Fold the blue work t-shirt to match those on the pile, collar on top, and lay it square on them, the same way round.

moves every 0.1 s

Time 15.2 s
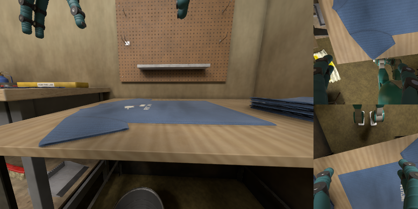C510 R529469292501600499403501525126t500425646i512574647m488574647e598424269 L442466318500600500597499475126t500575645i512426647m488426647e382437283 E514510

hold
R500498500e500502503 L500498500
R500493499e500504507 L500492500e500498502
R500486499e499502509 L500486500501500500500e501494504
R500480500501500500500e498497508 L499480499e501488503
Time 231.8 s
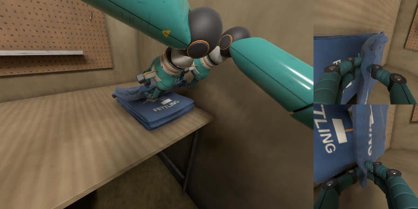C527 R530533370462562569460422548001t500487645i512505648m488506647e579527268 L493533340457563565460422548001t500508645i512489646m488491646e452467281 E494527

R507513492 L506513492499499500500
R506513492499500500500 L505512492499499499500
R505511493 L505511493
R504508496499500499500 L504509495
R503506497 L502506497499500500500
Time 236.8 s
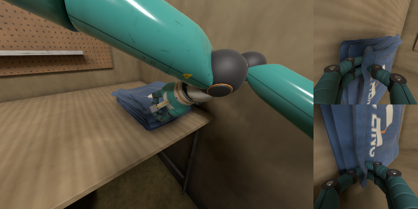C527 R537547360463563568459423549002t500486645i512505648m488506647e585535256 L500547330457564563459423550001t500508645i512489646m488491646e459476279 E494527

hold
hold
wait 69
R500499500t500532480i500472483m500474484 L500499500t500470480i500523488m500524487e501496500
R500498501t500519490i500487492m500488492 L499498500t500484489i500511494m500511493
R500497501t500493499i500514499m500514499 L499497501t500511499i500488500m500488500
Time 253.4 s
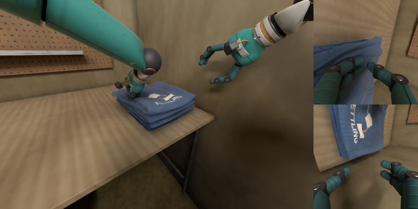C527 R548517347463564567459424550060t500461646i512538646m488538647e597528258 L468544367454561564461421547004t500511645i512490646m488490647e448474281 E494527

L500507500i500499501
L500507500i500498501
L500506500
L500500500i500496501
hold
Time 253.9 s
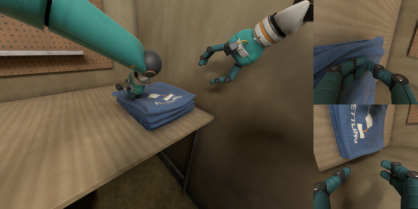C527 R548517347463564567459424550060t500461646i512538646m488538647e597528258 L468545367454561564461421547002t500511645i512492646m488492646e449476281 E494527

Li500494502m500496501
hold
Li500494502m500496501
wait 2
L500497500i500494501m500497501
L500491500
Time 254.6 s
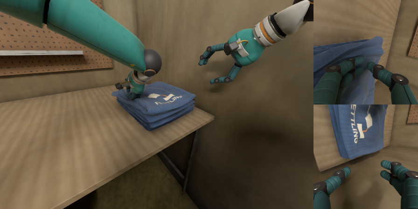C527 R548517347463564567459424550060t500461646i512538646m488538647e597528258 L468544367454561564461421547005t500511645i512488647m488489647e449475281 E494527

L500485500m500497501
L500483500m500499500
L500487500i500501500m500501500
Li500503499m500502499
Li500504499
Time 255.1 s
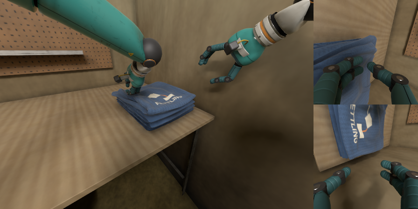C527 R548517347463564567459424550060t500461646i512538646m488538647e597528258 L468539367454561564461421547006t500511645i512488647m488489647e447471281 E494527

hold
L500500500
L499498501
L497496503
L495493506
L493491508
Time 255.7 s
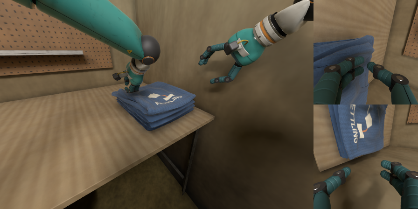C527 R548517347463564567459424550060t500461646i512538646m488538647e597528258 L466536369454561564461421547005t500511645i512489647m488489646e447470281 E494527

L490491511501500501500
L487494513502501502500
L485498515503501502500
L483499516503500502500
L483500517503500503500
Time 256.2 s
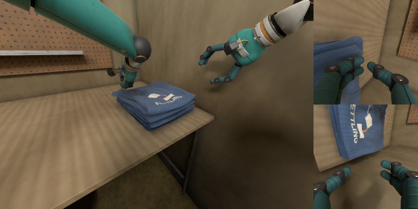C527 R548517347463564567459424550060t500461646i512538646m488538647e597528258 L458534377452557567464418544005t500511645i512489647m488489646e446471281 E494527

L484500517503500503500
L487501515
L489502513502500501500
L492504510
L494505506
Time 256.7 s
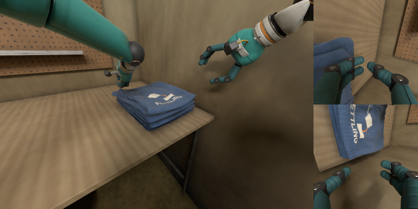C527 R548517347463564567459424550060t500461646i512538646m488538647e597528258 L452535384450553569466415541005t500511645i512489647m488489646e449477281 E494527

L496504503
hold
hold
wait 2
L500501500
L500503501
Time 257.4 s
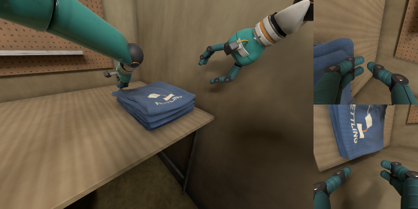C527 R548517347463564567459424550060t500461646i512538646m488538647e597528258 L451536384451553569466415541005t500511645i512489647m488489646e450478280 E494527

L500506500
L500506500
L500506500
L500506500
L500506500
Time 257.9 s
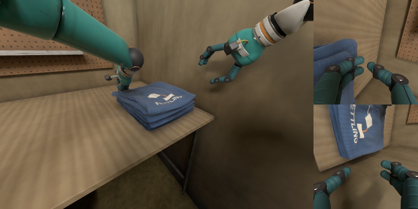C527 R548517347463564567459424550060t500461646i512538646m488538647e597528258 L451539384450553569466415541005t500511645i512489647m488489646e452481280 E494527

L500506500
L500506500
L500506500
L500506500
L500506500
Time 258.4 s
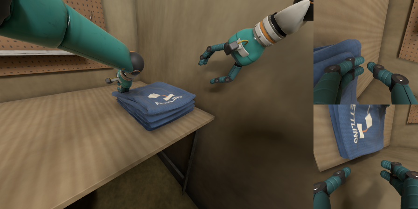C527 R548517347463564567459424550060t500461646i512538646m488538647e597528258 L452542384451553569466415541005t500511645i512489647m488489646e454484279 E494527

L500506500
L500506500
L500506500
L500506500
L500507500
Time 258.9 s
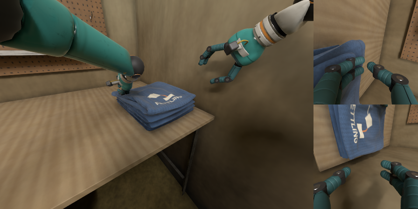C527 R548517347463564567459424550060t500461646i512538646m488538647e597528258 L452545384451553569466415541004t500511645i512491646m488490646e456487278 E494527

L500508500
L500508500m500499501
L499499501
L499498501i500495502
Li500494502m500496501
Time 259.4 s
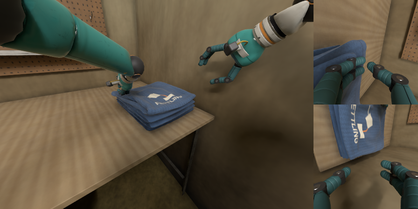C527 R548517347463564567459424550060t500461646i512538646m488538647e597528258 L452545384451554569466416542003t500511645i512492646m488491647e457488278 E494527

Li500495502
Li500495502
hold
L500497500i500496501
L500489500
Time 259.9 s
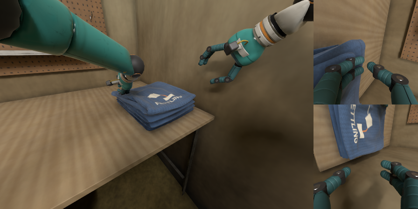C527 R548517347463564567459424550060t500461646i512538646m488538647e597528258 L452543384451553569466415541006t500511645i512488647m488489647e456487278 E494527

L500481500
L500478500i500499500m500501500
L500483500i500502499
L500492500
Li500502499
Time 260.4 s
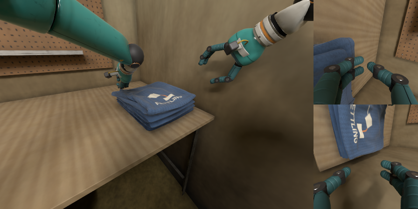C527 R548517347463564567459424550060t500461646i512538646m488538647e597528258 L452536384451553569466415541005t500511645i512488647m488489647e451479280 E494527

hold
Li500501500
L502499498
L504497495
L508494491499500500500
L512491487498500499500
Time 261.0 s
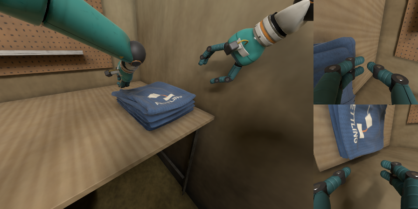C527 R548517347463564567459424550060t500461646i512538646m488538647e597528258 L454534381451554568466416542005t500511645i512489647m488489647e449476281 E494527

L516492483
L519494479499500498500
L520498477498499498500
L521498477
L522500477498500499500
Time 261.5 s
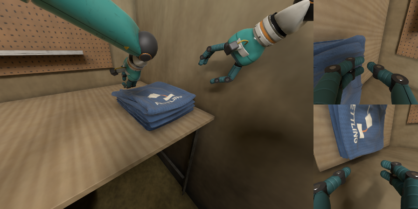C527 R548517347463564567459424550060t500461646i512538646m488538647e597528258 L465532370452557567464418544005t500511645i512489647m488489647e445468281 E494527

L523500477498500499500
L522500477498500499500
L522501477498500499500
L520501479
L517503482499500499500
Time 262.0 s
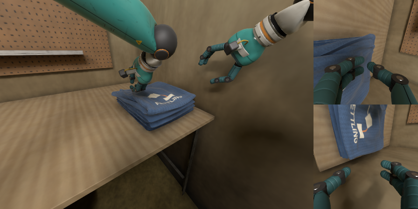C527 R548517347463564567459424550060t500461646i512538646m488538647e597528258 L476532358453559565462420546005t500511645i512489647m488489647e448465281 E494527

L513505486498500499500
L509506490498500499500
L506506494499500499500
hold
hold
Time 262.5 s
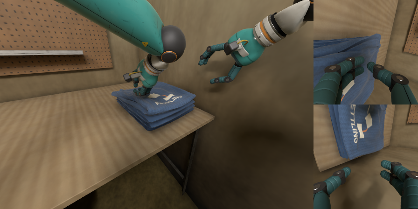C527 R548517347463564567459424550060t500461646i512538646m488538647e597528258 L480534354454561564461421548005t500511645i512489647m488489647e449466281 E494527

hold
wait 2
L500502500
L500505500
L500506500
L500506500
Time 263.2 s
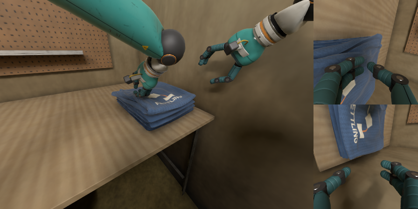C527 R548517347463564567459424550060t500461646i512538646m488538647e597528258 L480536354454561564461421547005t500511645i512489647m488489647e449467281 E494527

L500506500
L500506500
L500506500
L500506499
L500506499
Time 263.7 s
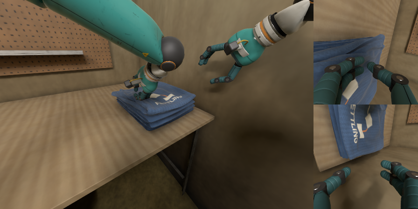C527 R548517347463564567459424550060t500461646i512538646m488538647e597528258 L480539354454561564461421547005t500511645i512489647m488489647e450469281 E494527

L500506500
L500506500
L500505500
L500505500
L500506500
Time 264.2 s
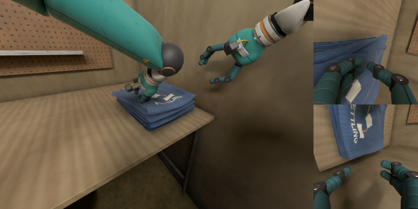C527 R548517347463564567459424550060t500461646i512538646m488538647e597528258 L480542354454561564461421547005t500511645i512490647m488489647e450471281 E494527

L500507500
L500507500
L500506500
L500506500
L500506500
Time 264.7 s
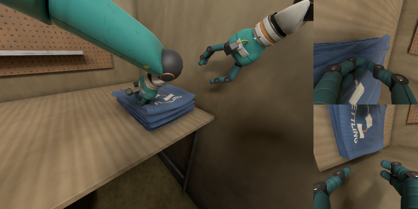C527 R548517347463564567459424550060t500461646i512538647m488538647e597528258 L480545354454561564461421547003t500511645i512492646m488490647e451474281 E494527

L500503500i500497501m500499500
L500499500i500495501
L499497500
L500495500i500494502
L500494500i500494502m500498500
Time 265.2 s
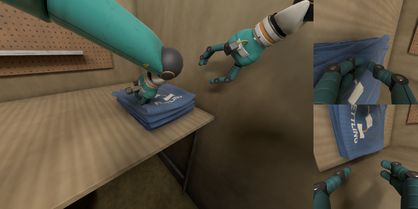C527 R548517347463564567459424550060t500461646i512538646m488538647e597528258 L480544354454562564461421548004t500511645i512490646m488490646e451473281 E494527

L500494500
L500494500m500499500
L500494500m500501500
L500494500m500501500e501493500
L500494500i500501500
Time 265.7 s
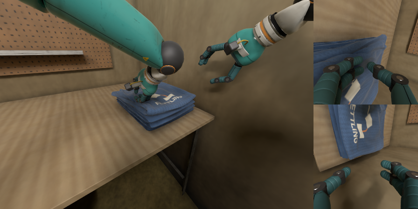C527 R548517347463564567459424550060t500461646i512538646m488538647e597528258 L480541354454561564461421548006t500511645i512486647m488489646e450470281 E494527

L500493500i500503499
L499494500
L500494500
L500495500
L500495500
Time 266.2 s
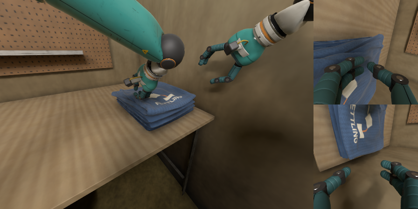C527 R548517347463564567459424550060t500461646i512538646m488538647e597528258 L480538354454561564461421548005t500511645i512489647m488489646e450468281 E494527

L500494500
L500494500
L500494500
L500494500
L500494500
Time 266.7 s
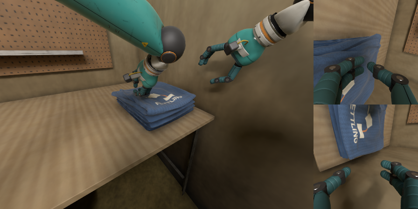C527 R548517347463564567459424550060t500461646i512538646m488538647e597528258 L480534354454561564461421547005t500511645i512489647m488489646e449466281 E494527

L500495500
L500495500
L500495500
L500496500
hold
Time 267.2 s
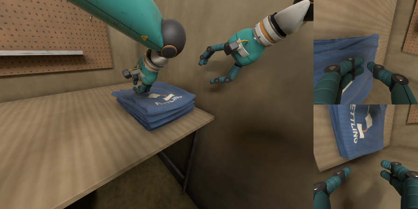C527 R548517347463564567459424550060t500461646i512538646m488538647e597528258 L480532354454561564461421547005t500511645i512489647m488489646e449464281 E494527

hold
L502500498
L505500495
L508501491
L510501488
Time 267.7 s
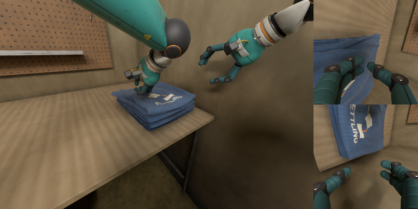C527 R548517347463564567459424550060t500461646i512538646m488538647e597528258 L482532351454561564461421547005t500511645i512489646m488489646e449464281 E494527

L512501486
L513502484
L513503483
L513504484
L512504486
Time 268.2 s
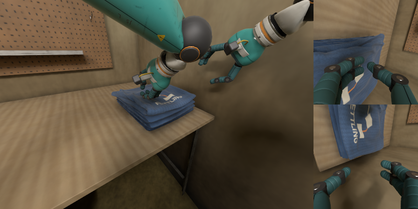C527 R548517347463564567459424550060t500461646i512538646m488538647e597528258 L489534342454561564461421547005t500511645i512489646m488489646e453464281 E494527

L510505488
L508504491
L506503493
hold
hold
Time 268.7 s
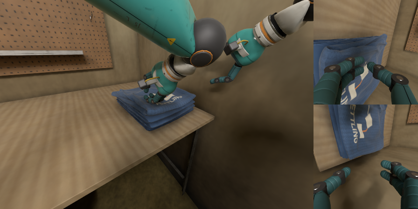C527 R548517347463564567459424550060t500461646i512538646m488538647e597528258 L492535339454562564461421547005t500511645i512489646m488489646e456465280 E494527

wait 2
L500501500
L500503500
L500505500
L500506500
L500506500
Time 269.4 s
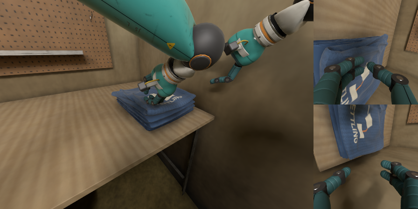C527 R548517347463564567459424550060t500461646i512538646m488538647e597528258 L492537339454562564461421547005t500511645i512489646m488489646e456466280 E494527

L500506500
L500506500
L500506500
L500506500
L500505500
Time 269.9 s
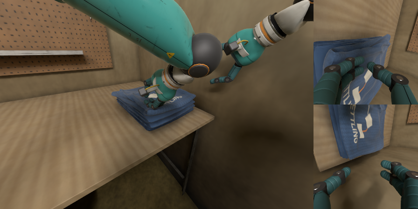C527 R548517347463564567459424550060t500461646i512538646m488538647e597528258 L492540339454562564461421548005t500511645i512489646m488489646e456469280 E494527

L500505500
L500506500
L500506500
L500506500
L500506500
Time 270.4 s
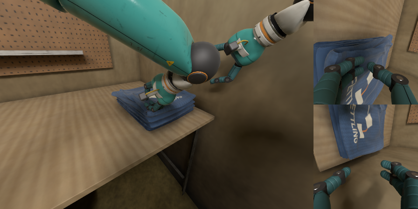C527 R548517347463564567459424550060t500461646i512538646m488538647e597528258 L492543339454561564461421547005t500511645i512489646m488489646e457471280 E494527

L500506500
L500506500
L500506500
L500506500
L500502500i500498501
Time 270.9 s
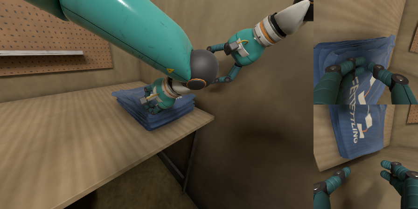C527 R548517347463564567459424550060t500461646i512538646m488538647e597528258 L492546339454562564461421548003t500511645i512492646m488490646e458473280 E494527

hold
Li500496502m500498501
Li500496502
Lm500497501
Li500495501
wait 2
L500495500
